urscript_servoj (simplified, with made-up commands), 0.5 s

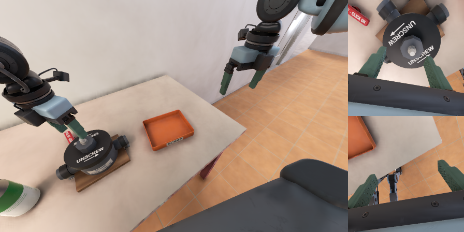R joints 2 129 39 106 123 -84 36, 468 -337 250, 0 0 -100, 0 -100 0, 110. L joints 142 42 -100 103 -75 91 -155, 507 201 182, 0 0 -100, -58 -82 0, 70. Torso joints 340. Base. Camera 212 -25 463, 66 -22 -72, -31 -95 0
right: servoj([0.0351, 2.2518, 0.6779, 1.8454, 2.1413, -1.4588, 0.6368])
right: rq_move(0)
left: servoj([2.4697, 0.7348, -1.7368, 1.8038, -1.3100, 1.5797, -2.7061])
left: rq_move(93)
set_torso([0.340])
set_base([0.000, 0.000, 0.0000])

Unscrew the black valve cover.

right: servoj([0.0380, 2.2514, 0.6787, 1.8456, 2.1421, -1.4608, 0.6370])
left: servoj([2.3929, 0.7336, -1.7888, 1.8750, -1.3880, 1.4768, -2.8842])
set_torso([0.339])
